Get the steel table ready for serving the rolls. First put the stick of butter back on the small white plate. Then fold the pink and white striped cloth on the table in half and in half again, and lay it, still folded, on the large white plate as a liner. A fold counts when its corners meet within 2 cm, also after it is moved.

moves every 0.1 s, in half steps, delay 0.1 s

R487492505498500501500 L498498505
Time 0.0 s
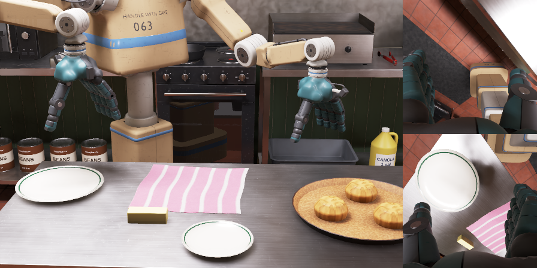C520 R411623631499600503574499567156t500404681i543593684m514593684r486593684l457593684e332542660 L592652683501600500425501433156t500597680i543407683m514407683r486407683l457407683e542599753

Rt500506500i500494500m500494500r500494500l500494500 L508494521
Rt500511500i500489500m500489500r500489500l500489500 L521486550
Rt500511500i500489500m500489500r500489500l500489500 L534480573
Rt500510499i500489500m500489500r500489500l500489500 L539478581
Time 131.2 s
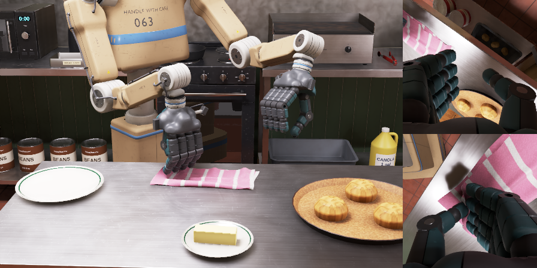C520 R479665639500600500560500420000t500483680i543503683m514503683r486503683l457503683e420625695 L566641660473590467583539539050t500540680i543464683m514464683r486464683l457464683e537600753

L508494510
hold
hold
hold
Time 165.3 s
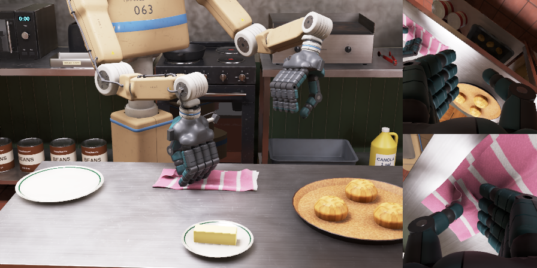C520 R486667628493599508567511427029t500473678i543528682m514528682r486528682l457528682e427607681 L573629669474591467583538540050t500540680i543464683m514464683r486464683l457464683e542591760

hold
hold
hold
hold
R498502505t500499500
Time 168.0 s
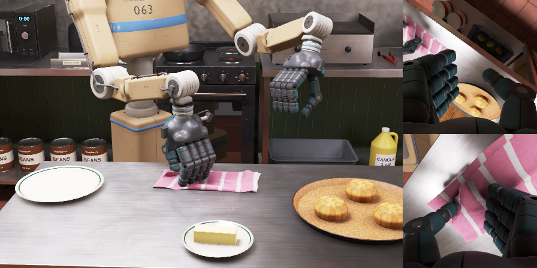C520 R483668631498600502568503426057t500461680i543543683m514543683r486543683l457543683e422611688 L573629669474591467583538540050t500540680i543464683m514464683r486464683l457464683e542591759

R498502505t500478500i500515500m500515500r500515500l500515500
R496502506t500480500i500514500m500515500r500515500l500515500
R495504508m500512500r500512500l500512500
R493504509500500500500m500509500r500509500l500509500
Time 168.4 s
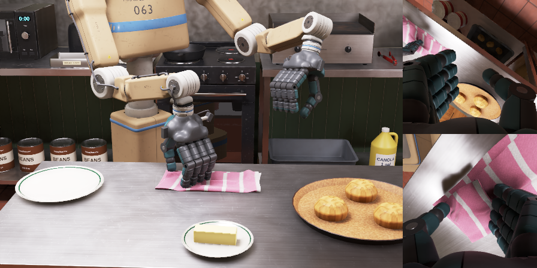C520 R483668632497600503567504426088t500443680i543557683m514557683r486557683l457557683e422611688 L573629669474591467583538540050t500540680i543464683m514464683r486464683l457464683e542590759

R493502509
R494502507t500498500
R494502507r500501500
R494502507m500501500l500501500
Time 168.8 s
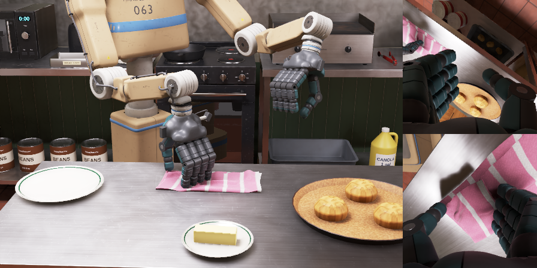C520 R482668633497600503567504426098t500438680i543562683m514562683r486562683l457562683e421612689 L573629669474591467583538540050t500540680i543464683m514464683r486464683l457464683e542590759

R494502507r500499500
Rm500499500r500498500l500499500
hold
R498502505502498499500m500498500r500497500l500498500
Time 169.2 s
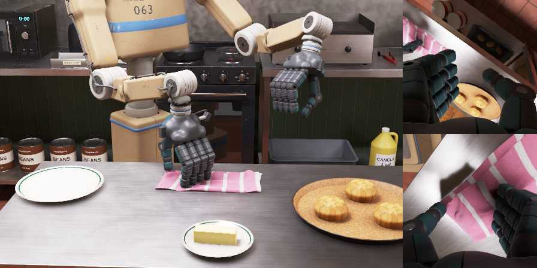C520 R481668633498600502567504426098t500438680i543562683m514562683r486562683l457562683e421612690 L573629669474591467583538540050t500540680i543464683m514464683r486464683l457464683e542590759

Rm500498501r500497501l500498501
Rm500498501r500497501l500498501
R497498503501500502500t500503500i500497500m500497500r500496500l500497500
R500484504501498502500t500505500i500492500m500492500r500491500l500492500
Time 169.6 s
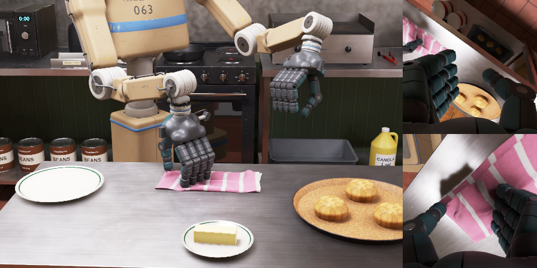C520 R481668633498600502568503427096t500438680i543560684m514560684r486560684l457560684e421613690 L573629669474591467583538540050t500540680i543464683m514464683r486464683l457464683e542591759

R502470506501492502500i500490500m500490500r500490500l500490500
R510472505500480500500t500505500i500495500m500495500r500495500l500495500
R515486507500470500500t500505500i500495500m500495500r500495500l500495500
R516496509500468500500t500505500
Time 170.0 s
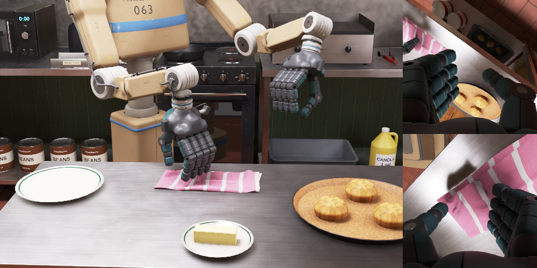C520 R483663634497600502575503434084t500442680i543552684m514552684r486552684l457552684e422612690 L573629669474591467583538540050t500540680i543464683m514464683r486464683l457464683e542591759

R516498509500468500500t500509500i500496500m500496500r500496500l500496500
R518498508500466500500t500502500i500499500m500499500r500499500l500499500
R518500508498466501500t500506500i500497500m500497500r500497500l500497500
R515508507498470501500t500499500i500501500m500501500r500501500l500501500
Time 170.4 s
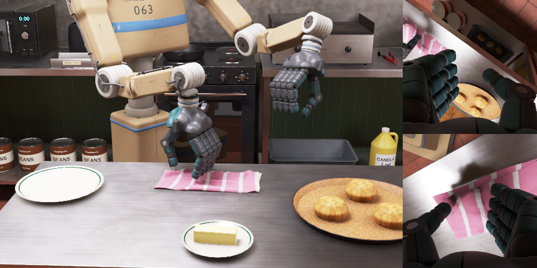C520 R487663635497600502589504455076t500448680i543549684m514549684r486549684l457549684e426611690 L573629669474591467583538540050t500540680i543464683m514464683r486464683l457464683e542591759

R514516508500474500500
R507524506500484500500i500501500m500501500r500501500l500501500
R500526504t500499500
R495516504
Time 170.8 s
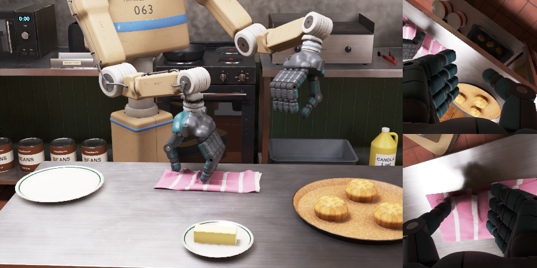C520 R490667636496600502595504470076t500448680i543550684m514550684r486550684l457550684e429610691 L573629669474591467583538540050t500540680i543464683m514464683r486464683l457464683e542591759

R495508504500500500500
hold
hold
Rt500494500i500506500m500506500r500506500l500506500
R493506505501500502500t500491500i500511500m500511500r500511500l500511500
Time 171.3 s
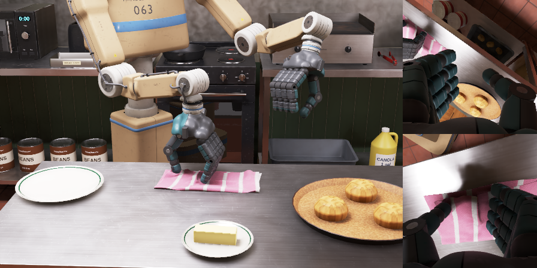C520 R490668636497600501595503470076t500448680i543549683m514549683r486549683l457549683e428611692 L573629669474591467583538540050t500540680i543464683m514464683r486464683l457464683e542590759

R491506505t500489500i500513500m500513500r500513500l500513500
R491506505t500490500i500511500m500511500r500511500l500511500
R489506506501500502500t500492500
R489506506
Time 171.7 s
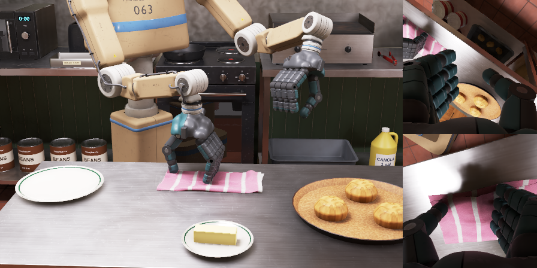C520 R489668636498600501595502470094t500440680i543560683m514560683r486560683l457560683e427611692 L573629669474591467583538540050t500540680i543464683m514464683r486464683l457464683e542590759

R489506506t500499500
R489506506t500507500i500497500m500497500r500497500l500497500
Rt500515499i500493500m500493500r500493500l500493500
Rt500522498i500489500m500489500r500489500l500489500
